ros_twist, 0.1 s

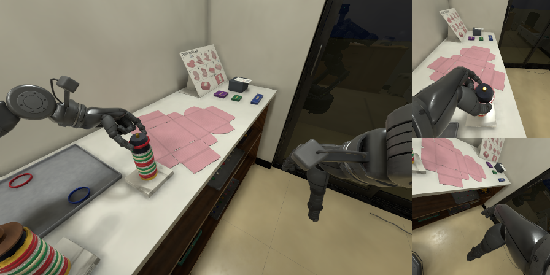R 391 -194 978, 0 0 -100, 100 0 0, 96, tips 15 -12 123, 21 106 124, 4 106 125, -13 107 122, -28 104 102. L 562 200 975, -15 -60 -78, -97 24 0, 36, tips 16 -13 125, 15 -83 125, 6 -44 68, -10 -41 61, -22 -40 55. Base. Camera 176 0 1267, 80 0 -60, 0 -100 0

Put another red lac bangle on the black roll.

right_twist: {linear: {x: 0.000, y: 0.000, z: 0.000}, angular: {x: 0.00, y: 0.00, z: 0.00}}
right_gripper: {position: 0.096}
right_thumb: {thumb_x: 0.000, thumb_y: 0.000, thumb_z: 0.000}
right_index: {index_x: 0.000, index_y: 0.000, index_z: 0.000}
right_middle: {middle_x: 0.000, middle_y: 0.000, middle_z: 0.000}
right_ring: {ring_x: 0.000, ring_y: 0.000, ring_z: 0.000}
right_little: {little_x: 0.000, little_y: 0.000, little_z: 0.000}
left_twist: {linear: {x: -0.002, y: 0.009, z: -0.051}, angular: {x: 0.00, y: 0.00, z: 0.00}}
left_gripper: {position: 0.021}
left_thumb: {thumb_x: 0.000, thumb_y: 0.000, thumb_z: 0.000}
left_index: {index_x: 0.000, index_y: 0.000, index_z: 0.000}
left_middle: {middle_x: 0.000, middle_y: 0.000, middle_z: 0.000}
left_ring: {ring_x: 0.000, ring_y: 0.000, ring_z: 0.000}
left_little: {little_x: 0.000, little_y: 0.000, little_z: 0.000}
cmd_vel: {linear: {x: 0.000, y: 0.000}, angular: {z: 0.00}}
